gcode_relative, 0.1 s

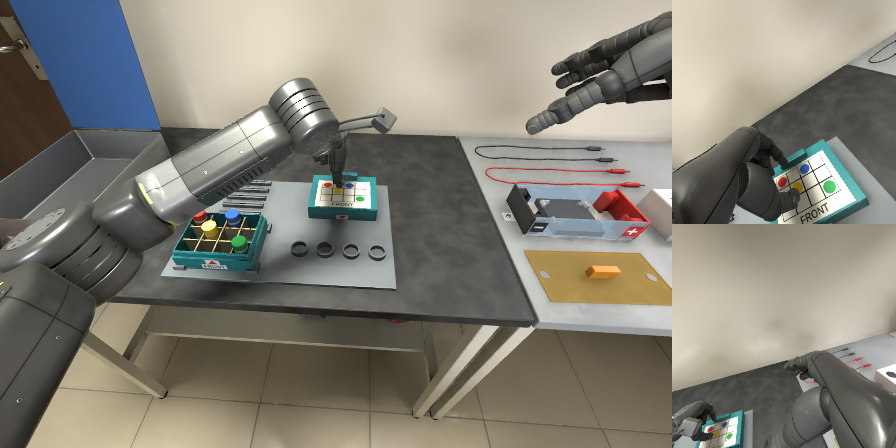R 498 -228 312, 50 55 -67, 81 -58 13, 96, tips 15 -12 123, 21 106 124, 4 106 125, -13 107 122, -28 104 102. L 669 -7 89, 12 -14 -98, -99 6 -13, 18, tips 15 -24 124, 15 -71 125, 6 -43 74, -10 -40 66, -22 -39 60. Camera 184 -2 437, 70 0 -71, 0 -100 0

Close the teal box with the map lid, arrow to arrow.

T2 G91 G1 X0.6 Y-2.3 Z-0.9 A0.0 B0.0 C0.0 S18.1
